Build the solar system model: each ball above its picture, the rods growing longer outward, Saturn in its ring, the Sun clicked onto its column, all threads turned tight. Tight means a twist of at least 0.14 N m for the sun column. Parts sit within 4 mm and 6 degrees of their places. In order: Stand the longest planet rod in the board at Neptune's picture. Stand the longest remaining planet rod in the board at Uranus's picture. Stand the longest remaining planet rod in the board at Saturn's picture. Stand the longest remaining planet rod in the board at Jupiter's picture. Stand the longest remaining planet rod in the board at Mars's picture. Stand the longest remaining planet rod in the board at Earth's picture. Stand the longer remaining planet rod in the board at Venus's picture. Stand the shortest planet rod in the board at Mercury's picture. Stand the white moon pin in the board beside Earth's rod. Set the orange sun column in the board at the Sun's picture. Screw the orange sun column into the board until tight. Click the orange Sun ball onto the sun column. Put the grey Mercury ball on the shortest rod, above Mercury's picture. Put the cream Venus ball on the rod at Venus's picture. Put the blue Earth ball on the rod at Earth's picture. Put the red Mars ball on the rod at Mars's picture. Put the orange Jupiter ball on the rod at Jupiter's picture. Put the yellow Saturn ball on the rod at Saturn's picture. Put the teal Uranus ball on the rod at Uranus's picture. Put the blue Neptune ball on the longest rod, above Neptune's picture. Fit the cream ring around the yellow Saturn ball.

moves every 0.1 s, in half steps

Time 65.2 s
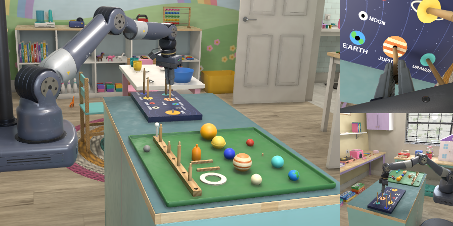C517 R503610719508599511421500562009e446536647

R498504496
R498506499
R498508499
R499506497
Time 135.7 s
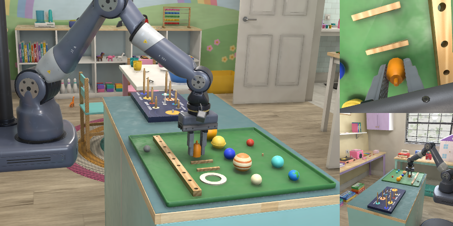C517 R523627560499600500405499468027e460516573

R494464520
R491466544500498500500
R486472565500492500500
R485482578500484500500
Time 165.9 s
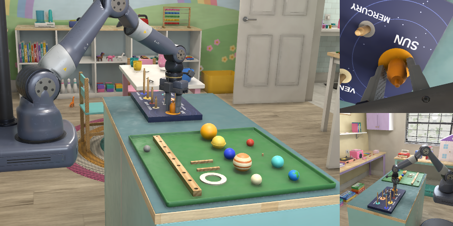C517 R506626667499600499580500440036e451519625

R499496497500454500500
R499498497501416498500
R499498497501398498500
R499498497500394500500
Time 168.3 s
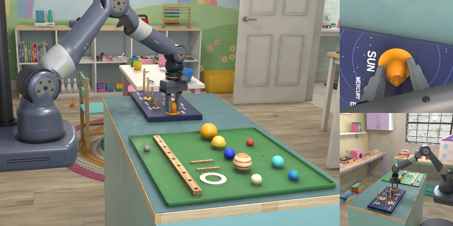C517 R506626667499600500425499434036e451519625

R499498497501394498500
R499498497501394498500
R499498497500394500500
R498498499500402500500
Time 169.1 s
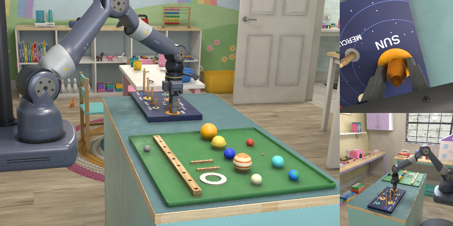C517 R506626667499600500523500403036e451519625

hold
R498498499500502500500
hold
R498498499500508500500
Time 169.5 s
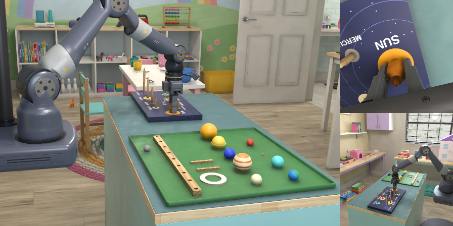C517 R506626667499600500522500402027e451519625

R498498499500544500500
R498498499500584500500
R499498497500602500500
R498498499500606500500
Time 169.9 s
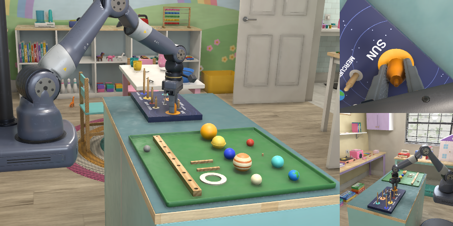C517 R506626667499600500462500408027e451519625

R498498499500606500500
R498498499500606500500
R498498499500606500500
R498498499500608500500
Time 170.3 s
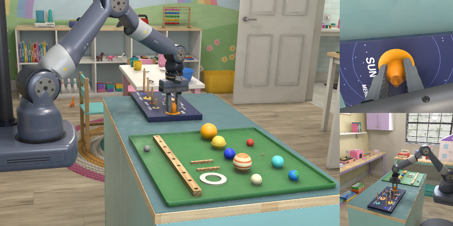C517 R506626667499600500407499463027e451519625

R498498499500606500500
R498498499500606500500
R498498499500606500500
R498498499500602500500
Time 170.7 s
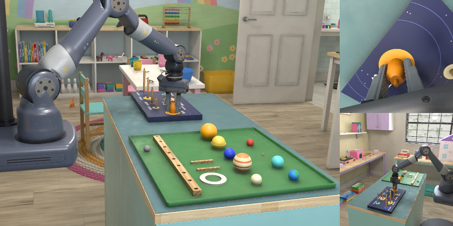C517 R506626667499600499409500541027e451519625

R498498499500588500500
R498498499500572500500
R498498499500564500500
R498498499501562498500
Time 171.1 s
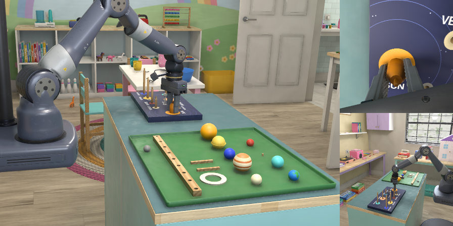C517 R506626667499600499442500582027e451519625

R498498499501562498500
R498498499502560501500
R498498499502538501500
R497498498500514500500
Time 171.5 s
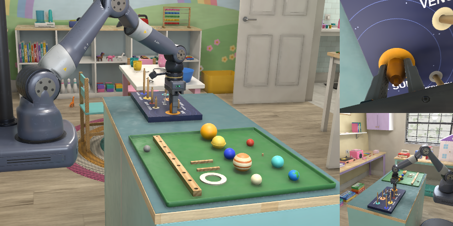C517 R506626667499600500472500596028e451519625

R497498498500504500500
hold
hold
R498498499500500500513
hold
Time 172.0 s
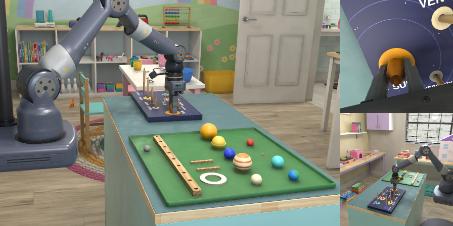C517 R506626667499600500473500596029e451519625

hold
hold
hold
R498490496
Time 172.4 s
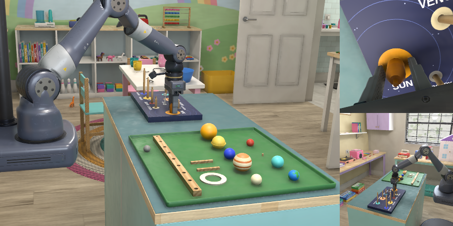C517 R506626667499600500473500596040e451519625

R498478496
R499464497
R501454496
R508444481
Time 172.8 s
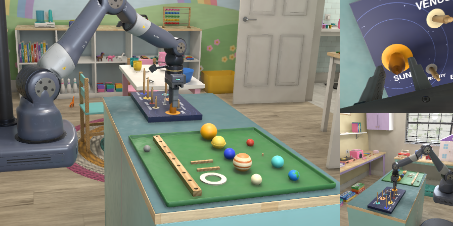C517 R506618666499600500473500596040e449517623

R517438463500502500503
R528450442500506500500
R536468426500512500510
R541484419500524500500
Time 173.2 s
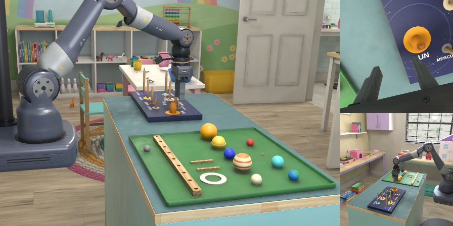C517 R513609653500600500480500598052e448512616

R542492417500532500507
R543500411500532500500
R548504405500530500505
R548508400500530500500
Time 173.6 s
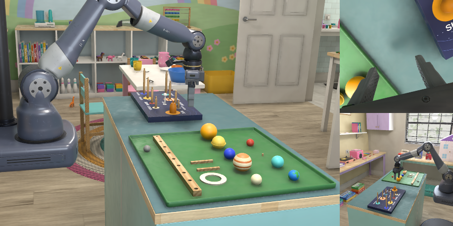C517 R523609634499600500503500600064e452512607

R549508403500528500508
R546508408498530499500
R543508416498532499500
R536512426500524500500
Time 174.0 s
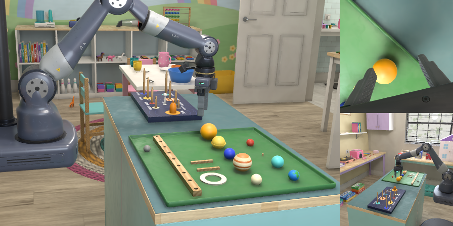C517 R532611614499600500526500597072e458515599

R531514434500514500500
R522518452
R514518471499500497503
R506512487
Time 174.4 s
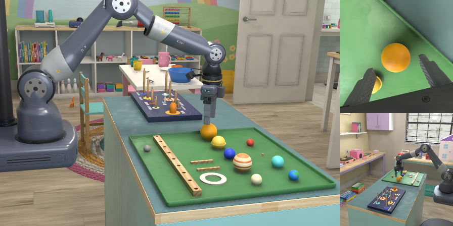C517 R537616605500600500529500596075e462518595

R499502497500500500500
R497498501
hold
hold
R498498499
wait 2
R498514499
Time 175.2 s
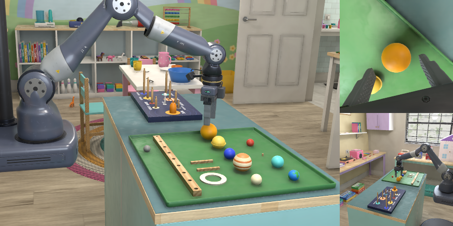C517 R537616605499600500529500596075e463518594

R498530499
R498540499
R498544499
R498538499
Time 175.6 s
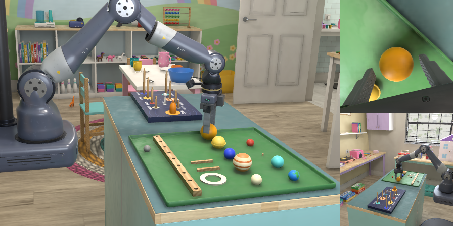C517 R537624605499600500529500596075e465521595

R497530501
R498518499
R498510499
hold
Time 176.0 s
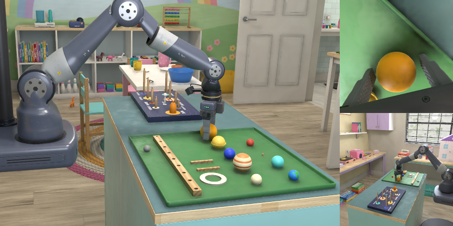C517 R536629605499600500529500596075e467523595

hold
R498498499500500500460
R498498499500500500460
R498498499500500500460
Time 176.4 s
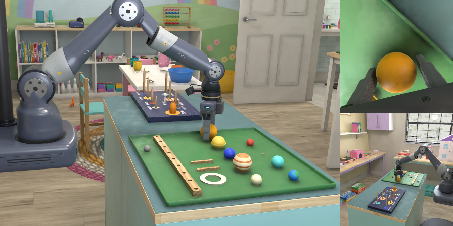C517 R536629605499600500529500596062e467523595

R498498499500500500460
R498498499500500500490
R498498499500500500490
R498498499500500500490
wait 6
R497498501
hold
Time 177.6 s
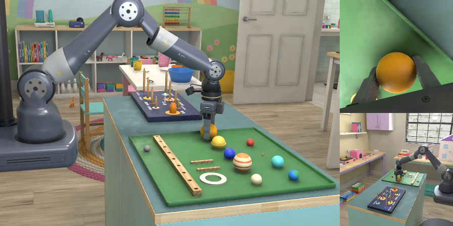C517 R536629606499600500529500596056e467523595

hold
hold
R498490499
R498482499
R498474499
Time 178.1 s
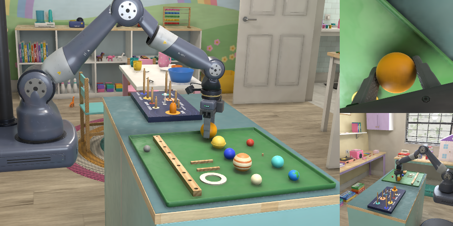C517 R536627606499600500529500596056e467523595

R496468502
R488460518
R479458536
R471464548500490500500
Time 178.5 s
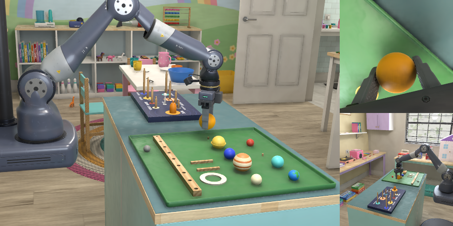C517 R534620610499600500529500596056e463519597

R471476552500480500500
R473482549500472500500
R475486546500466500500
R471484552500464500500
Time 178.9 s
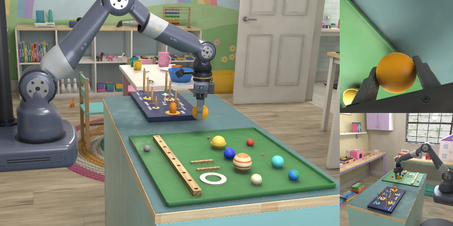C517 R529615621499600500510500600056e458515601

R466484564500464500500
R460482572502466501500
R457482577502464501500
R457482577500464500500
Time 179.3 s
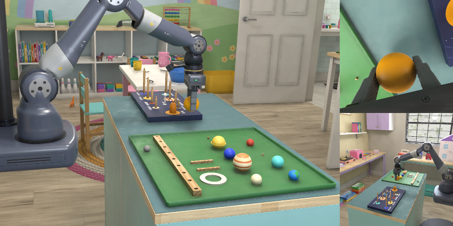C517 R521612636499600500483500599056e453513608

R459482578500464500500
R460484572502464501500
R465486565502464501500
R471488552500464500500
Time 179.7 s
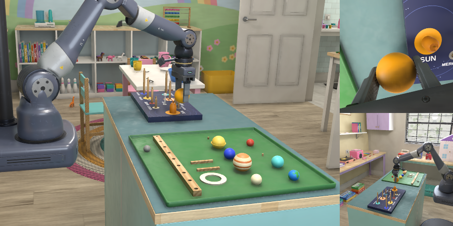C517 R513609652499600500456500590056e448512615

R474492543500466500500
R473494545500474500500
R473496549500486500500
R477504542502494501500
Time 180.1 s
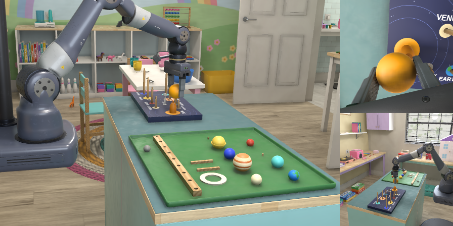C517 R508608663499600499440500580056e446513619

R484510528
R492508512
hold
hold
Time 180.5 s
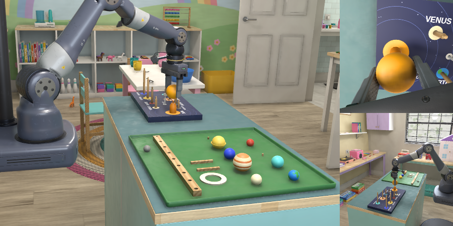C517 R506610667498600500439499579056e446514621

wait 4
R498498496
hold
R499498497
hold
hold
R499500497
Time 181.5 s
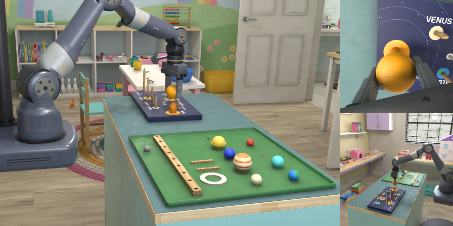C517 R506610667498600500439499580056e446514621

R501504498
R501506498
R501504498
R499504497
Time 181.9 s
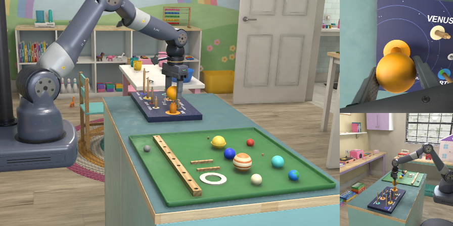C517 R506611667498600500439499580056e447514622

R499506497
R498508499
R498508499
R499510497
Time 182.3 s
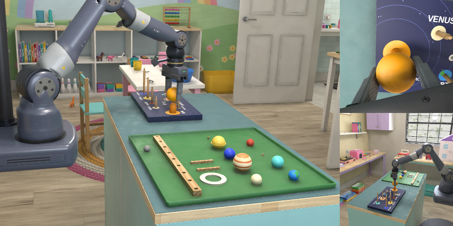C517 R506613667498600500439499580056e447515622

R499510497
hold
hold
R499508497498500499500
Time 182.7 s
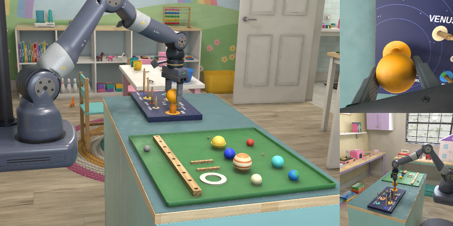C517 R506614667499600500439499580056e447515622

R499512497
R499516497
R499520497
R499524497
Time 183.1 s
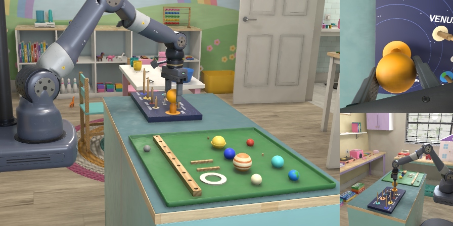C517 R506614667499600500439500580056e447515622

R499526497
hold
hold
R499516497
R499506497
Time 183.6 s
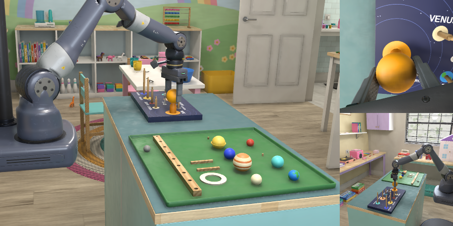C517 R506614667500600500439500580056e447515622

R499500497
R499496497
R499494497
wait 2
R499498497500500500500
hold
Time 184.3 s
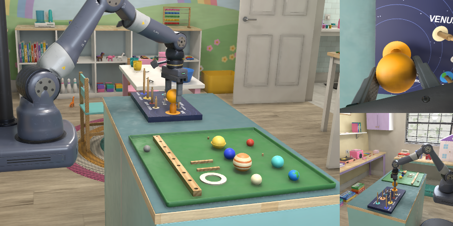C517 R506614667499600500439500580056e447515622

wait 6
R499498497500500500516
hold
hold
hold
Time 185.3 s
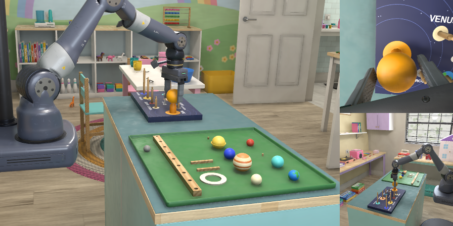C517 R506614667499600500439500580072e447515622

R498496499
R498486499
R499474497
R498462496
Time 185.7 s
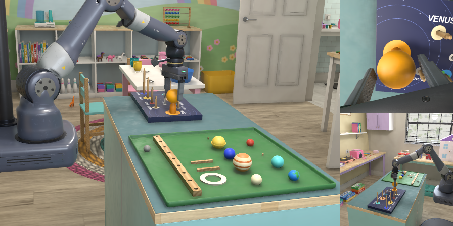C517 R506611667499600500439500580072e446514622

R497454493
R494448477
R491450456500500500497
R484466425501502498500
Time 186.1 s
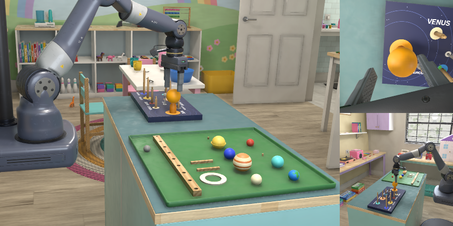C517 R505601662499600500439500580069e442509617

R479486403502506497494
R477502392503512495500
R478514395504516493496
R478520395505516492500
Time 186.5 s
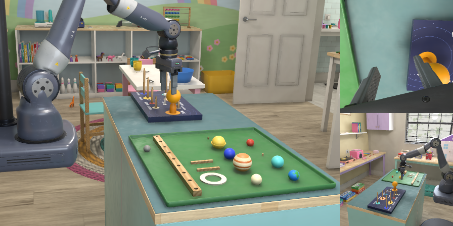C517 R500601641503600502446500584059e434500604

R478522395504514493496
R479524393503512495500
R479526396502512494496
R478528395502512494500
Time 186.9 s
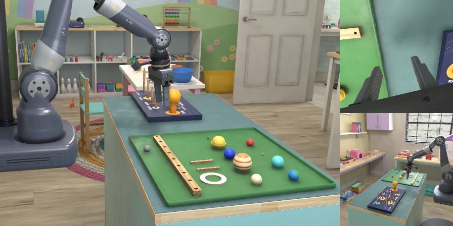C517 R495607618509600505455499589051e427496594

R478526395502510494496
R478526395502510494500
R478526395502512494494
R480528394503514492500
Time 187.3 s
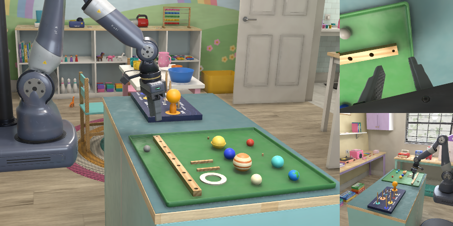C517 R490612596514599506462499593040e423494587

R481528397503514492500
R482530407501512496500
R484530423499506497500
R489530447
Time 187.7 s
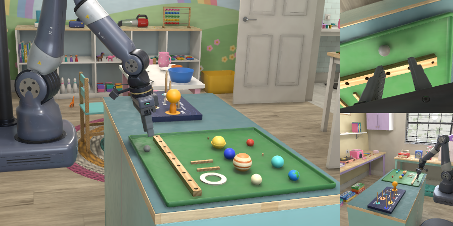C517 R486619576518598507470499595041e424495580

R494524470
R498514489
R499504497
hold
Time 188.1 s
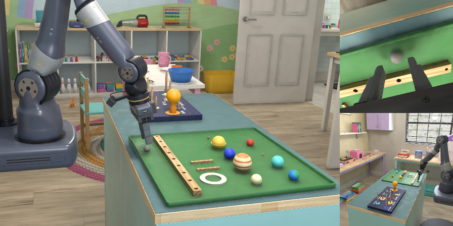C517 R485623572518598507470499595041e427496579

hold
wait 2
R502500501
R501500503
hold
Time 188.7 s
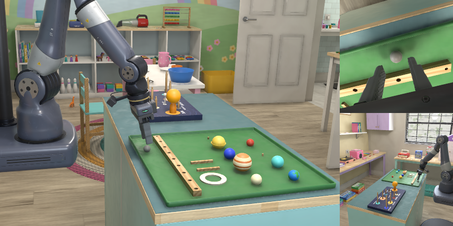C517 R485622572518598506470499595041e427496579

hold
R500502500
R500516500
R500530500
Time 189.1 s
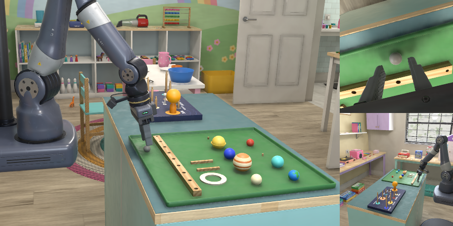C517 R485625572518598506470499595041e428496578

R499534502
R499530502
R498520499
R498510499
